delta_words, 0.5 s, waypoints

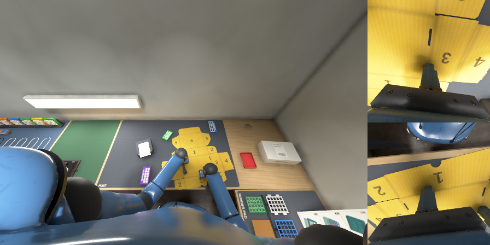R 144 908 246, -1 99 13, -100 0 -10, 0. L -17 908 336, -1 99 12, -100 1 -9, 0. Base. Camera 925, 0 78 62, 100 0 0

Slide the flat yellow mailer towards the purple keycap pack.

R left 6 down 1 near 11 tipaway 0 L left 4 down 1 near 1 tipaway 0 open 1 B500500500
